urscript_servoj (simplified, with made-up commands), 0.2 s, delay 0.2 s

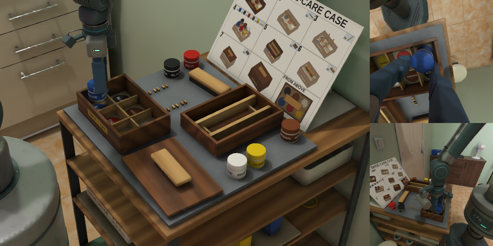R joints 26 24 123 0 33 55, 428 -193 104, 0 0 -100, 99 16 0, 44. Torso joints 167. Base. Camera -856 -491 1035, 77 5 -64, 7 -100 0
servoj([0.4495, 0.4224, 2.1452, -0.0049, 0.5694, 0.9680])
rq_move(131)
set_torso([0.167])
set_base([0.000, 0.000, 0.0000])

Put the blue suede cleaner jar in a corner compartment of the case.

servoj([0.4492, 0.5026, 2.1590, -0.0058, 0.4741, 0.9691])
rq_move(159)
